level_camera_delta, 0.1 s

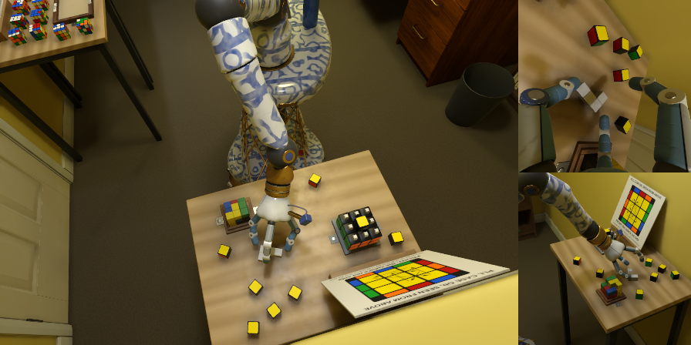R -32 821 217, -15 70 -70, -92 -36 -16, 80, tips 0 -48 147, 42 24 146, -42 24 147. Camera 879, -6 88 47, 100 7 0

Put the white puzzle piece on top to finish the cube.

R499513497500500500501t500500500i500501500m500500500
